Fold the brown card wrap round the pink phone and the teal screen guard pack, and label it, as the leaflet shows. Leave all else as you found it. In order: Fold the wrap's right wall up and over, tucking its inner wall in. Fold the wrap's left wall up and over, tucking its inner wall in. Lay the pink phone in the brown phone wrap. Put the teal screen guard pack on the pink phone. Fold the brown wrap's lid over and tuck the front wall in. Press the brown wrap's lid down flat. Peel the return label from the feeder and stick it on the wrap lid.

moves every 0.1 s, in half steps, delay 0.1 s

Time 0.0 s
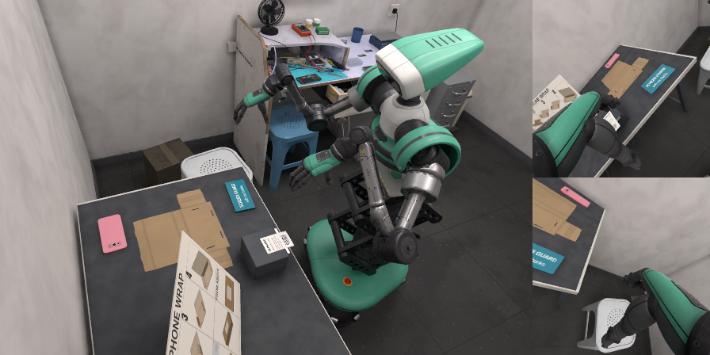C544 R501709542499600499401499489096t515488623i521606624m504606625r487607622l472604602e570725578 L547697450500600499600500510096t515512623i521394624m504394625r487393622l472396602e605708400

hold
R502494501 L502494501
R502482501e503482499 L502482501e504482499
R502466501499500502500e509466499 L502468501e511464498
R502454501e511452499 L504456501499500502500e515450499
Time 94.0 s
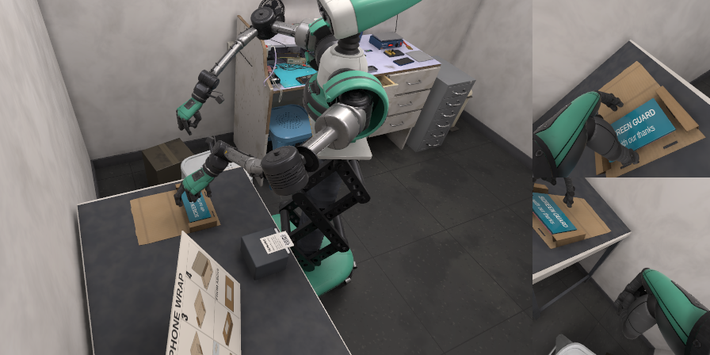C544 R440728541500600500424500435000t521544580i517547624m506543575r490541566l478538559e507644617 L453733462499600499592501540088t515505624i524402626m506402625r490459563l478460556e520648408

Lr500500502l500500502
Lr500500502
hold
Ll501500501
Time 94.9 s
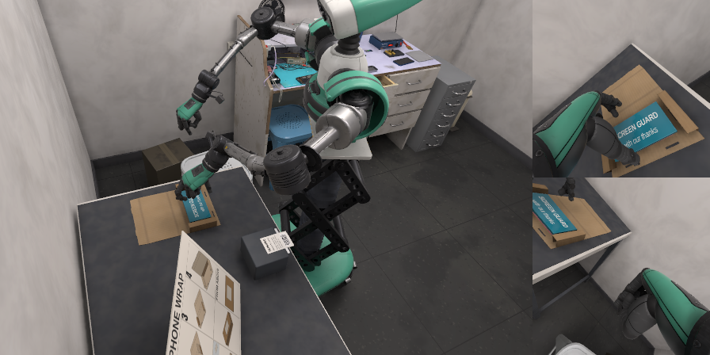C544 R440728541500600500424500435000t521544580i517547624m506543575r490541566l478538559e507644617 L452731462499600499592501540075t515509624i519396625m504442608r490459565l479461559e521648407

L500498500
Lm500502493
Lm500500495
R503500492497500501500 L493500495t500498501i499503501
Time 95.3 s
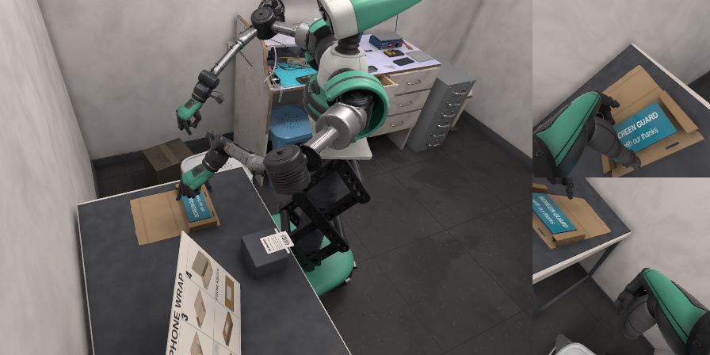C544 R440728541500600500424500435000t521544580i517547624m506543575r490541566l478538559e507644617 L452731462499600499592501540070t515512623i515397625m506457578r490460566l478461560e521647407

R515504450487496513500 L459508477503502497500t500493501i499508500
R530510402474492525500 L421518458505502493500t501489501i500512500e479496518
R536514377469492529500 L402522447503502491500t500487501i500510497
R537516375468492531500 L396520445503500491500i500510490
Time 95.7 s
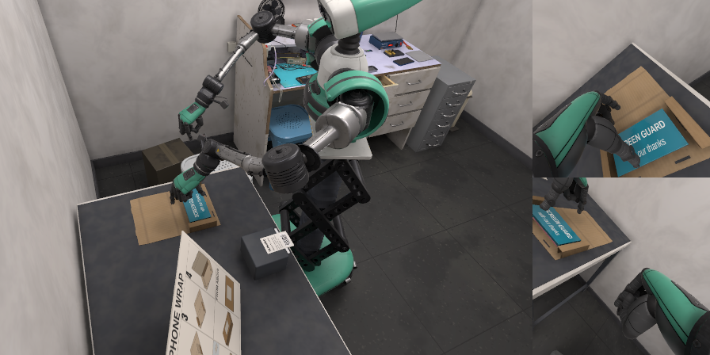C544 R444729527488599488427483433000t521544580i517547624m506543575r490541566l478538559e508655615 L441734456503600501592497539058t515505624i515408625m506456575r490460566l478461560e517647411

R536516377467492533500 L398520446505500491500t500495499i501512483
R537514380467490533500 L400518446505502493500t500499497i501510485
R533514391469492529500 L411518450502502494500t500495493i500503492
R530514402472494526500 L418516457501500496500t500490486i500501498
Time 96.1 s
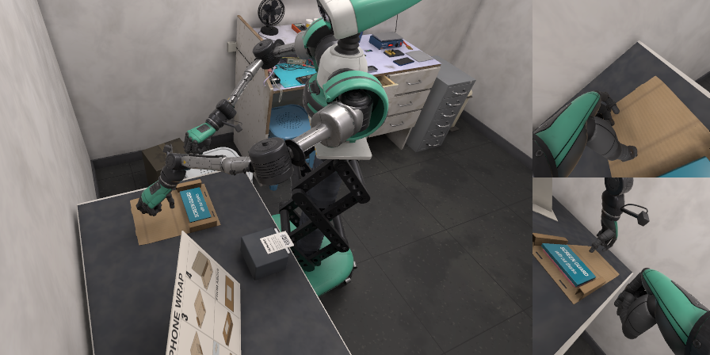C544 R450731500469588465439453436000t521544580i517547624m506543575r490541566l478538559e516683606 L420738445511599504592489537042t515496624i516423608m506456575r490460566l478461560e509652422

R530514402474494527500 L434514464501500496500t501489484
R533514391471492528500 L466508482t500493492m500500499
R533516399472494526500 L491502495t499504503
R521514444 Lt500499498
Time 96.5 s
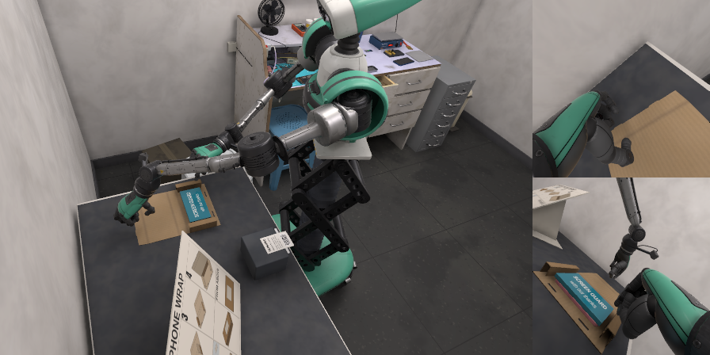C544 R455733477456572446454430446000t521544580i517547624m506543575r490541566l478538559e536706583 L409740440514599505592485537030t516484610i516423608m506456574r490460566l478461560e504657432

R510508484496500505500 Lt500498499i501504499r500500499l501500499
Lt500500498i500501500r500500499l501500500
Lt500500498r500499500
Lt500498499i500502500m500500499r500500499l500499500
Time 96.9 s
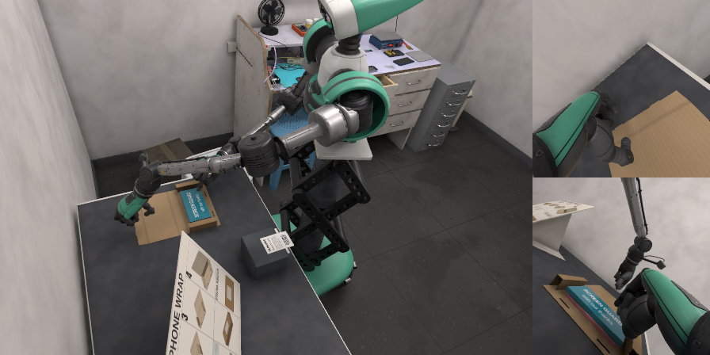C544 R457734473453567443457426448000t521544580i517547624m506543575r490541566l478538559e540708579 L410740439513599505592486537030t515485610i516425607m506456574r490460565l479461559e504657432

R500500500 Lt501498497i500499500m501500500r500500501
R499512496 L503512499502500501500t500501499
R497528490 L501530498t501500498
R495536490498502499500 L501538498t500500499
